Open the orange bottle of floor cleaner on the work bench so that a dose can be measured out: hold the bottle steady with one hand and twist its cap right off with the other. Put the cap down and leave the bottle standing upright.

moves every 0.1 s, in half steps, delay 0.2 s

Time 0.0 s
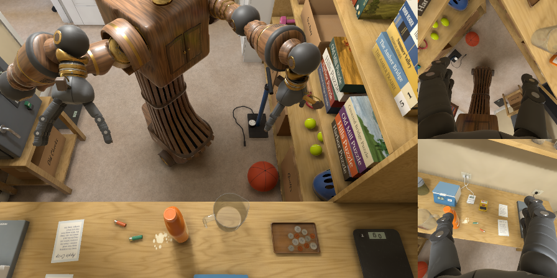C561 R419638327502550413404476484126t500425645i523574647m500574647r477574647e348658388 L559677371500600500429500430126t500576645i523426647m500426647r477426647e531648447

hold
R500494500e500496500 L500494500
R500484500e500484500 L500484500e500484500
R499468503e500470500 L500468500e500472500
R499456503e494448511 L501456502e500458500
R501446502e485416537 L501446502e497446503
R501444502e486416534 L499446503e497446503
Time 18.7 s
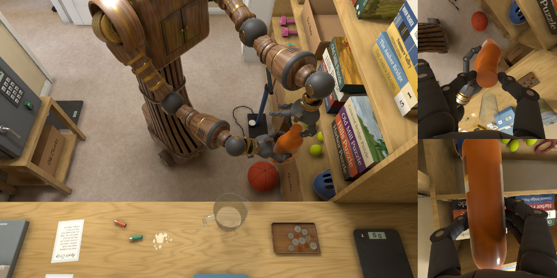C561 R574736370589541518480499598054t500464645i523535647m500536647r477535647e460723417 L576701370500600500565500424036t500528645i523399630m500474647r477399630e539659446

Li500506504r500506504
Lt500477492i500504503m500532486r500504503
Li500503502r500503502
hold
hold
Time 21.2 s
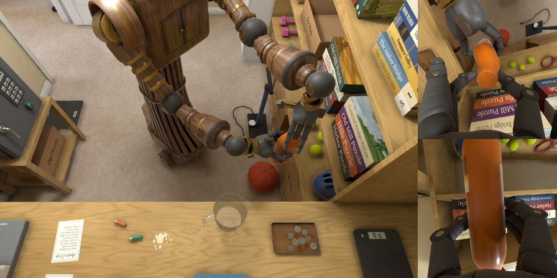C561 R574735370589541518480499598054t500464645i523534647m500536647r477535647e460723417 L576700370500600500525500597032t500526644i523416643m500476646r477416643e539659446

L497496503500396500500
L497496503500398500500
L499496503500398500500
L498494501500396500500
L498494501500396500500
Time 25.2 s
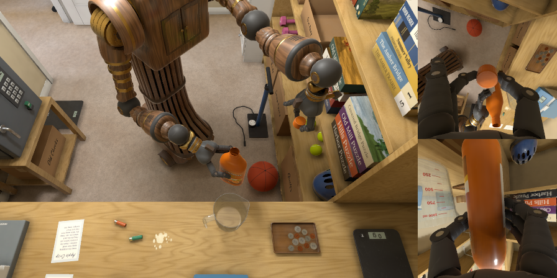C561 R516731346582540458546498589054t500464645i523534647m500536647r477535647e409736424 L576689370500600500518500402032t500526644i523416643m500476646r477416643e540652446

R409486456499534503500
R412488453499534503500
R416488447499534503500
R419490439499534503500
R425492432498534501500
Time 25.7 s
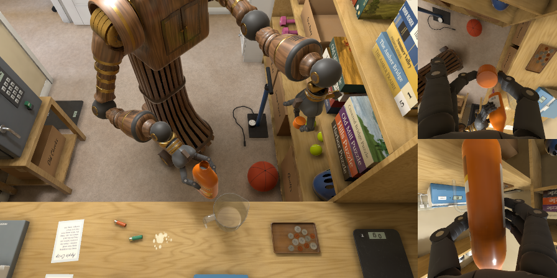C561 R491729334564542436571499570054t500464645i523535647m500536647r477535647e386728416 L576689370500600500519500402032t500526644i523416643m500476646r477416643e540652446

R431496425496534502500
R440498421496532502500
R450500419498530501500
R463508424497526499500
R477518436497520499500
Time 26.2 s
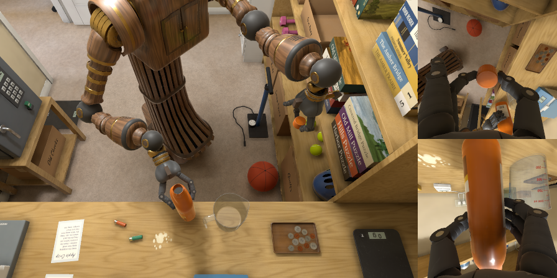C561 R473729313542542419589500546054t500464645i523535647m500536647r477535647e376719406 L576689370500600500519500402032t500526644i523416643m500476646r477416643e540652446

R489524455498512501500
R496526471500506500500
R498522486
R498514496
R499508503
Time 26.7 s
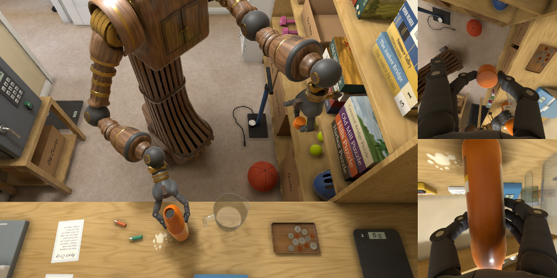C561 R468736299532541415594499534054t500464645i523534647m500536647r477535647e384722403 L576689370500600500519500402032t500526644i523416643m500476646r477416643e539652446

R500502504
hold
hold
hold
hold
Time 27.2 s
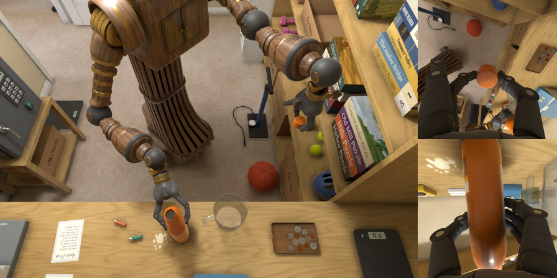C561 R469738298532541414594499534054t500464645i523534647m500536647r477535647e385723404 L576689371500600500519500402032t500526644i523416643m500476646r477416643e539652446

hold
L500498500
hold
hold
hold
